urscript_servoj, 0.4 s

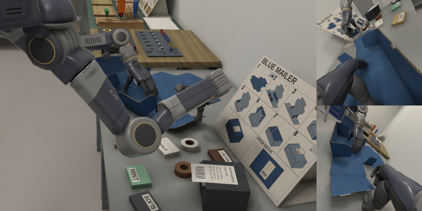R joints 56 49 -56 72 81 -73 -59, 560 -266 62, 12 17 -98, 57 79 21, 35, tips 15 12 112, 16 82 112, 6 43 75, -10 41 66, -22 39 60. L joints 16 50 -50 60 68 -75 -59, 550 24 11, 1 -2 -100, -12 99 -2, 96, tips 15 19 119, 21 -113 120, 4 -114 121, -12 -114 117, -28 -111 98. Torso joints 552. Base. Camera -312 -978 649, 62 64 -45, 74 -67 7
servoj([0.9742, 0.8610, -0.9851, 1.2488, 1.4216, -1.2827, -1.0243]) # right
rq_move(161) # right
set_thumb([0.015, 0.012, 0.112]) # right
set_index([0.016, 0.082, 0.112]) # right
set_middle([0.006, 0.043, 0.075]) # right
set_ring([-0.010, 0.041, 0.066]) # right
set_little([-0.022, 0.039, 0.060]) # right
servoj([0.2755, 0.8646, -0.8690, 1.0537, 1.1877, -1.3108, -1.0373]) # left
rq_move(0) # left
set_thumb([0.015, 0.019, 0.119]) # left
set_index([0.021, -0.113, 0.120]) # left
set_middle([0.004, -0.114, 0.121]) # left
set_ring([-0.012, -0.114, 0.117]) # left
set_little([-0.028, -0.111, 0.098]) # left
set_torso([0.552])
set_base([0.000, 0.000, 0.0000])

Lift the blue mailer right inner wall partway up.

servoj([0.9626, 0.8450, -0.9860, 1.2186, 1.4159, -1.2650, -1.0540]) # right
rq_move(160) # right
set_thumb([0.015, 0.011, 0.112]) # right
set_middle([0.006, 0.044, 0.075]) # right
set_ring([-0.010, 0.041, 0.065]) # right
set_little([-0.021, 0.039, 0.060]) # right
servoj([0.2657, 0.8643, -0.8787, 1.0306, 1.1742, -1.3079, -1.0329]) # left
set_thumb([0.018, 0.016, 0.120]) # left
set_middle([0.003, -0.105, 0.123]) # left
set_base([0.000, 0.000, 0.0005])
